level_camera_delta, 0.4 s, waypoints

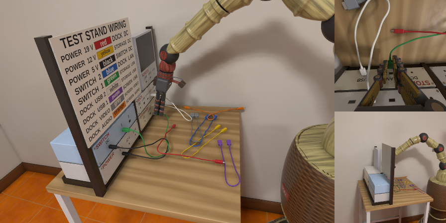R -86 475 885, -26 96 7, -28 -1 -96, 13. Base. Camera 549, -5 48 88, 99 10 0

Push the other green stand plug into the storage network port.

R490500502501499500487 B500500500
